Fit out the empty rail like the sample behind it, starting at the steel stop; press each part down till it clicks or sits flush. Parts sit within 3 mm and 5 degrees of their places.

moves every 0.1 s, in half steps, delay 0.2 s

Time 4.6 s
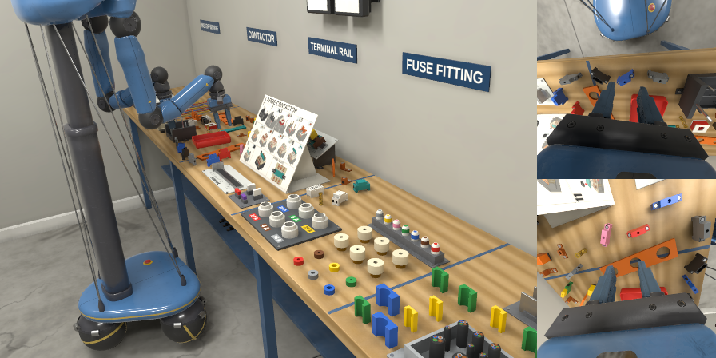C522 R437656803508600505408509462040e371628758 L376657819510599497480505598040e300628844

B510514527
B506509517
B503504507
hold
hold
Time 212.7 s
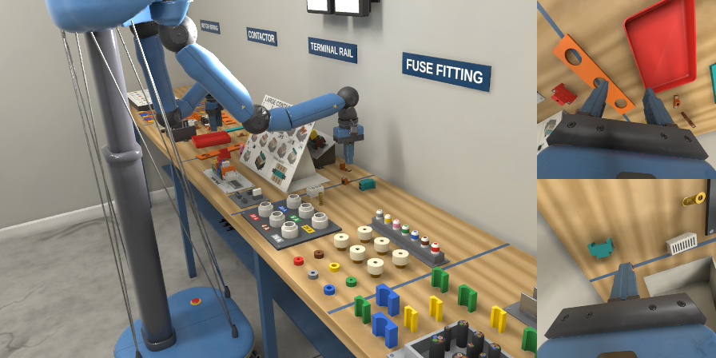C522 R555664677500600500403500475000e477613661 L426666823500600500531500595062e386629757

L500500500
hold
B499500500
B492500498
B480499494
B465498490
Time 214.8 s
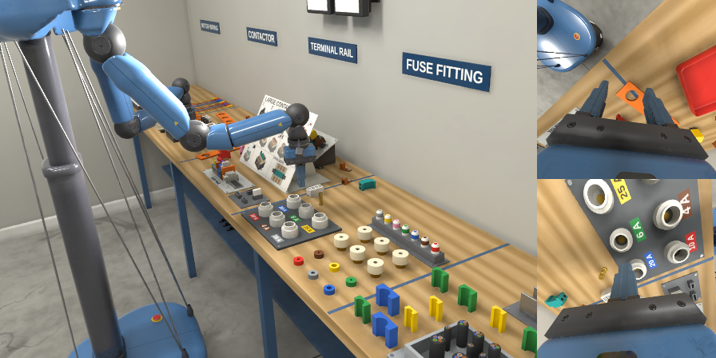C522 R512665630500600499401499486000e432613624 L400667789500600500543500590062e352629729

B510457487
B511453486
B512448485
B514443484
B515440483
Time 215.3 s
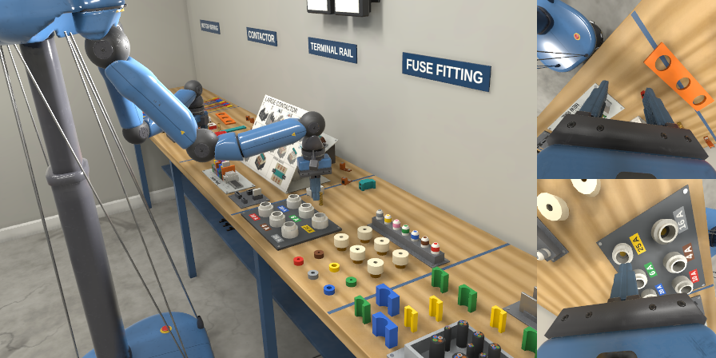C522 R523665597500600499400499492000e442613597 L421667762500600500548500588062e368629706

B515437482
B515434481
B515433480
B516433480
B516432480
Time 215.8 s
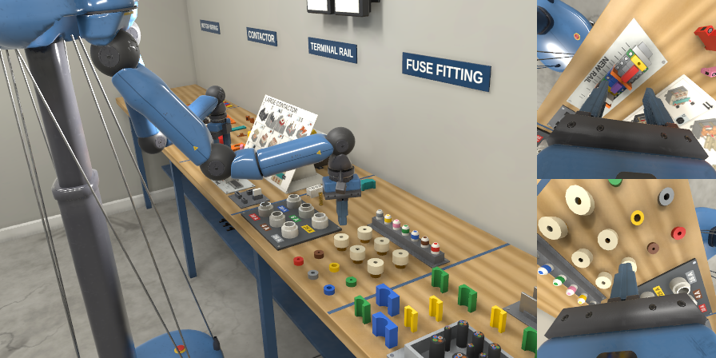C522 R535665556500600500400500498000e456613558 L444666728500600500553500585062e390629673

B516432480
B515434481
B515437482
B514439482
B514442483
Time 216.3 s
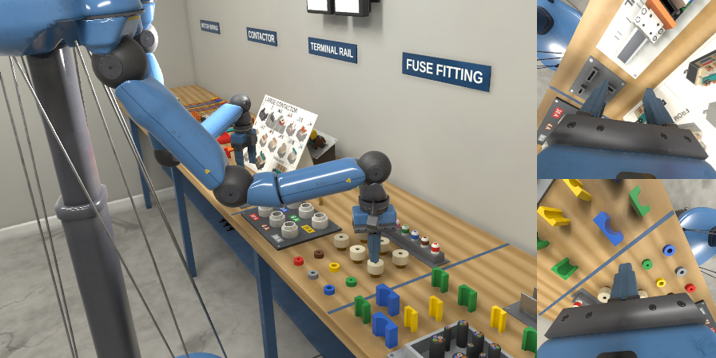C522 R547665504499600500400499507000e467613517 L470666683500600500560500580062e410629636

B513446484
B512451486
B510457487
B509462489
B508468491
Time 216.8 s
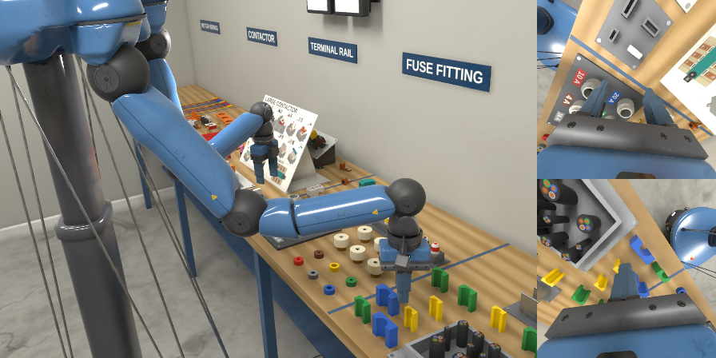C522 R552665471499600500401499512000e474613484 L485666653500600500564500577062e423629606

B507474493
B505481494
B503488496
B501495498
B502500499
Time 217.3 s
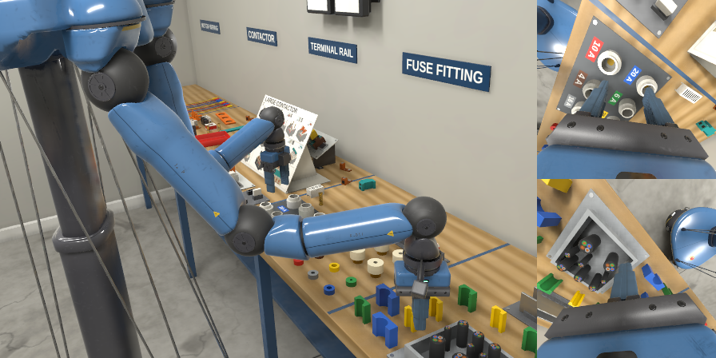C522 R554665454499600500401499514000e476613469 L492666638500600501566500575062e429629593

B507503498
B513506496
B518509494
B523511493
B527512492
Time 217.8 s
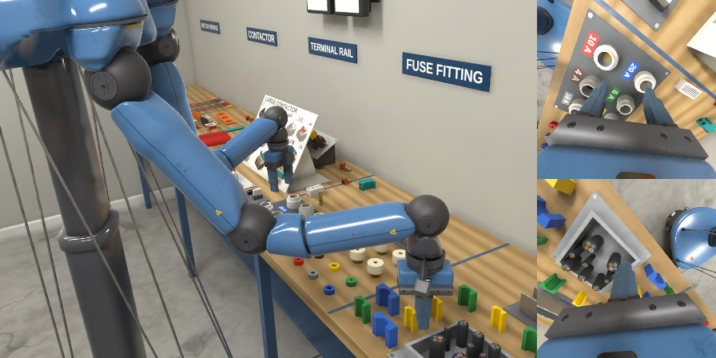C522 R557664455500600500401500516000e480613471 L497666640501600500567499574062e435629595

B530514491
B532515489
B533516489
B533516489
B532516490
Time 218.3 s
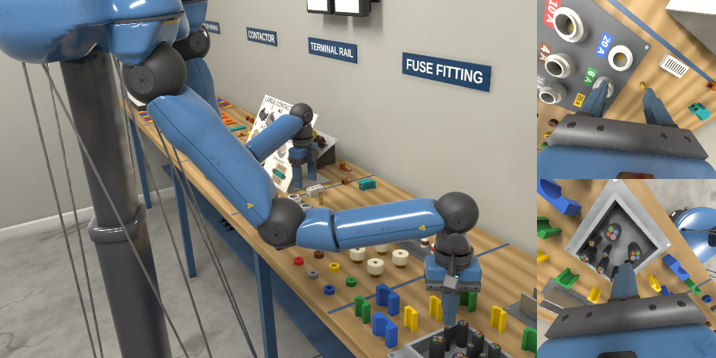C522 R573664458500600500402500520000e495613476 L520666645500600500570500571062e454629602

B531515490
B529514490
B526512491
B522511493
B517509495
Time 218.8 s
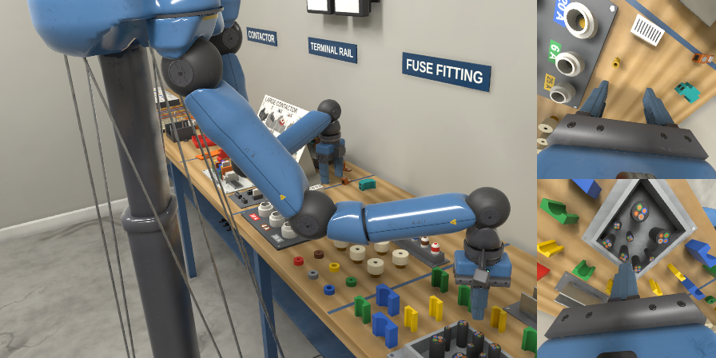C522 R586665460499600500403499523000e509613481 L540667648500600500573500569062e473629608

B512506496
B506503498
hold
hold
hold
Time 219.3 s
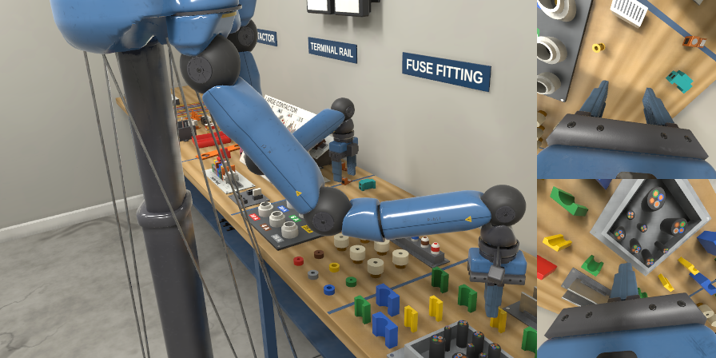C522 R590665460499600500403499524000e514613483 L546667650500600500573500568062e480629611

hold
hold
hold
L511502511494506497500
L520502522488512495500
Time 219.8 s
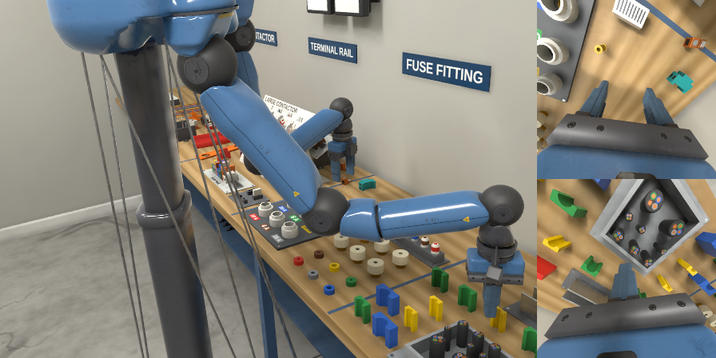C522 R590665460499600500403500524000e514613483 L546666650500600500573500568062e480629610

L531502533482516494500
L540504540477520492500
L544504544475522490500
L544504546475522488500
L544504546477522486500
